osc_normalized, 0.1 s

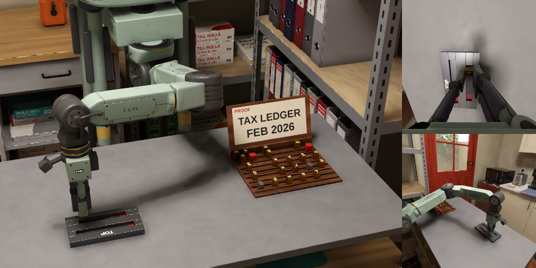R 681 -308 60, 7 0 -100, -100 5 -7, 16. Base. Camera 1943 -467 998, -81 29 -51, 34 94 0

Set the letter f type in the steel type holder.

[0.001, 0.000, -0.016, 0.000, 0.000, 0.000, 0.83, 0.000, 0.000, 0.000]
